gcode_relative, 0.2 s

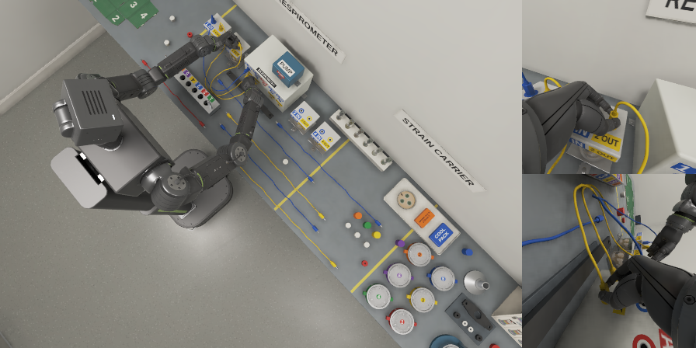R 614 48 54, 59 6 -80, -6 100 2, 1, tips 15 31 103, 13 51 105, 5 38 53, -8 36 47, -18 35 43. L 669 211 132, 45 -60 -66, -79 -61 2, 2, tips 15 -29 104, 13 -49 105, 6 -37 54, -9 -36 47, -18 -35 43. Base. Camera 228 -447 1428, 9 10 -99, 75 -66 0

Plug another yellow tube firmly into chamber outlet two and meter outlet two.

T1 G91 G1 X1.4 Y-0.4 Z0.4 A4.9 B0.0 C-0.1 S0.0
T2 G91 G1 X-0.2 Y0.5 Z-1.5 A0.2 B0.0 C-4.8 S0.0
T2 M100 (thumb) 0.6 -3.9 -2.1
T2 M100 (index) 1.4 3.1 -3.0
